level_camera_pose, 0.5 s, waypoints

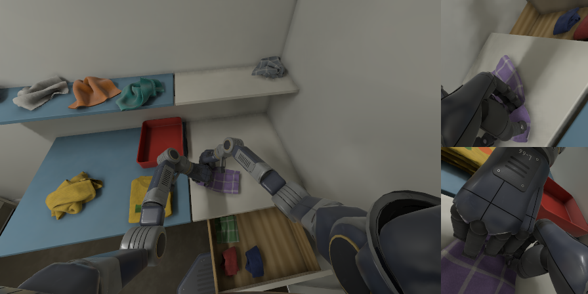R -67 744 437, -2 100 1, -98 -2 21, 5, tips 16 37 124, 21 58 125, 4 55 125, -13 50 122, -28 54 109. L -79 743 360, 8 98 17, -98 4 20, 23, tips 13 -17 124, 21 -55 125, 4 -56 125, -12 -49 121, -27 -56 109. Base. Head -10 52. Camera 1519, 0 79 61, 100 0 0
R483686359498600501402498521005t500500500i500500500m500500500r500500500l500500500 L480686340508598517402504520023t500500500i500500500m500500500r500500500l500500500 B500500500 E500500

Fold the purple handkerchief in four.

R484688359499600501402499521000t499506500i500503500m500498500r500498499l501495500 L481687340509598516402505521009t502491499i501508499m500508500r500502500l500507500
